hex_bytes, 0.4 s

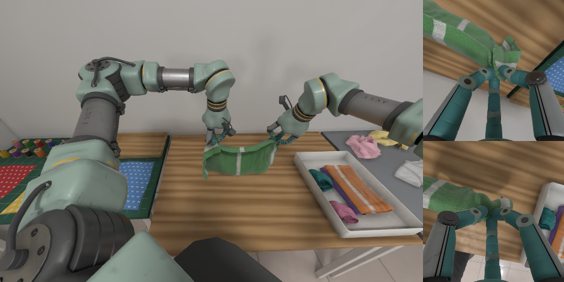R 252 372 469, -8 91 40, 97 17 -20, 3, tips 0 -19 146, 6 1 145, -4 -1 144. L 16 374 466, 0 99 15, -54 13 -83, 2, tips 0 17 147, 4 -1 148, -6 -2 149. Base. Head 37 39. Camera 1441, 0 63 77, 100 0 0

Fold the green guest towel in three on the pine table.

80978986C800814801EE880080080080080080080080080073B8278A5826803872DE0800800800800800800800800800800800800800800
